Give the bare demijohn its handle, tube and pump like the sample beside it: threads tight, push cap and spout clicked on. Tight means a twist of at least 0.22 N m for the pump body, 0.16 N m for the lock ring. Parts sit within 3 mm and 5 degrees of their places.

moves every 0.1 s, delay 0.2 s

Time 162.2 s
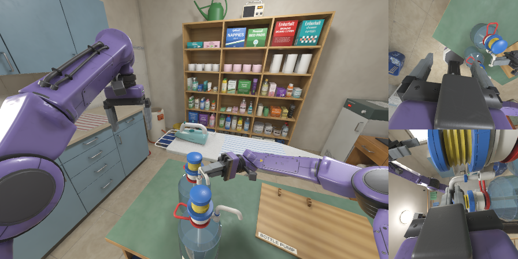C526 R509586341408494461494600498010e599558295 L453547349500600500599500512094e444533276

hold
hold
hold
R500503499
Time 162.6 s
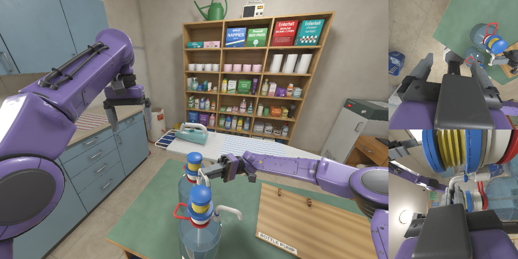C526 R509588341408493461494600498010e598558296 L453547349500600500599500512094e444533276

R500506500
R500511500
R500513500
R500514500
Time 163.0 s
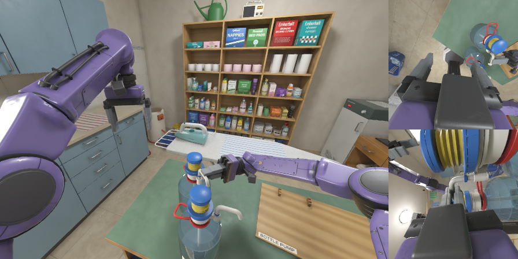C526 R509589341408493461493600499010e598559296 L453547349500600500599500512094e444533276

R500513500
R500511500
R500512500
R500512501
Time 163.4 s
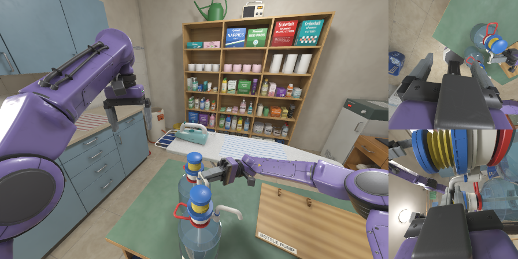C526 R509592341408493461492600499010e598560297 L453547349500600500599500512094e444533276

hold
hold
hold
R500508501
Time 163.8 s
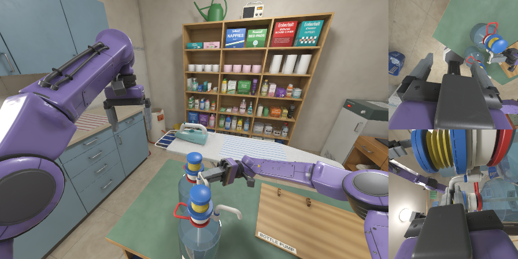C526 R509592341409491461490600499010e598562298 L453547349500600500599500512094e444533277

R500504501
R500501501
R500497501
R500497501
hold
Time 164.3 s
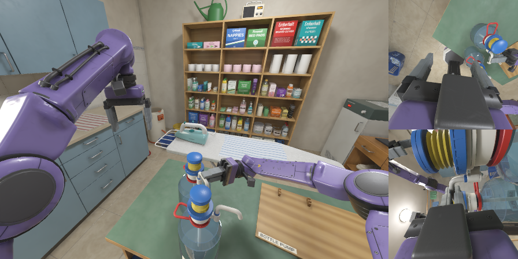C526 R509591341408492461492600499010e598561297 L453547349500600500599500512094e444533276

hold
hold
hold
hold
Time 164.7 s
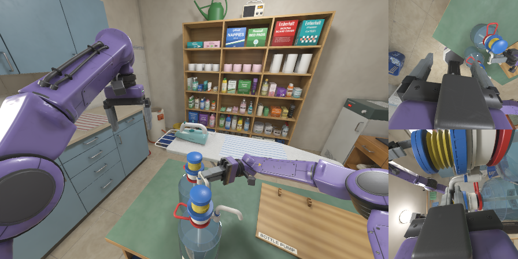C526 R509591341408493461493600498010e598560296 L453547349500600500599500512094e444533276

R500500499
R500501499500500500520
hold
hold
R500502500
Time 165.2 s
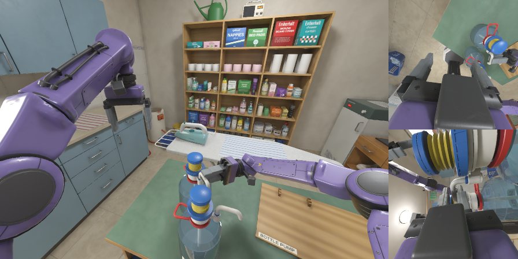C526 R509591341408493461494600498031e598560296 L453547349500600500599500512094e444533276

R501501501
R505501502
R512500504
R525499508
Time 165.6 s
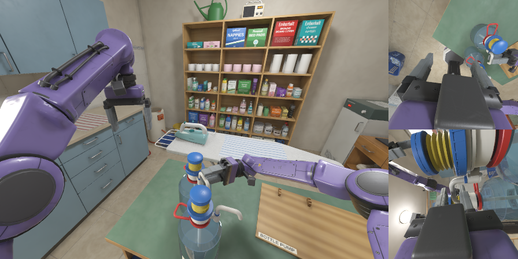C526 R509591341408493461494600498030e598560296 L453547349500600500599500512094e444533276

R537496510501500500525
R545492509
R546488506500500500528e517499488
R538487502
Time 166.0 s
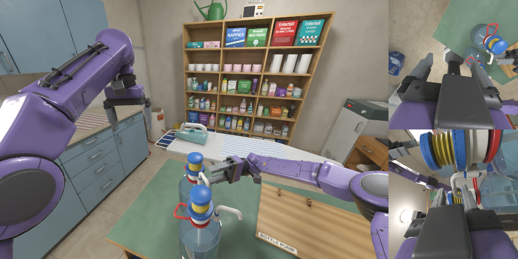C526 R515591343408493461494600498042e600561296 L453547349500600500599500512094e444533276

R527488499
R515492498
hold
hold
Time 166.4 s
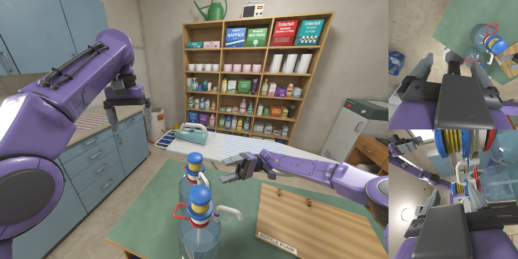C526 R528587344408494461494600498070e605561292 L453547349500600500599500512094e444533276

hold
hold
hold
hold
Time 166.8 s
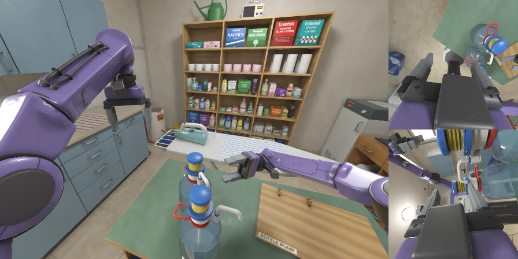C526 R529587344408494461494600498070e606561291 L453547349500600500599500512094e444533276

hold
hold
hold
hold
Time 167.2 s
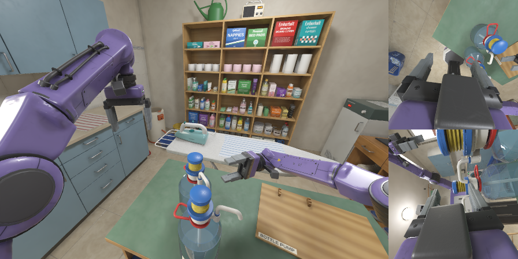C526 R529587344408493461494600498070e606561291 L453547349500600500599500512094e444533276

hold
hold
hold
hold
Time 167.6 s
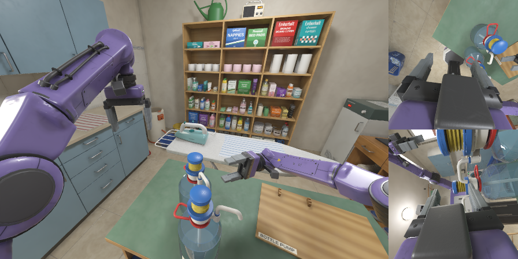C526 R529587344408493461494600498070e606561291 L453547349500600500599500512094e444533276

done
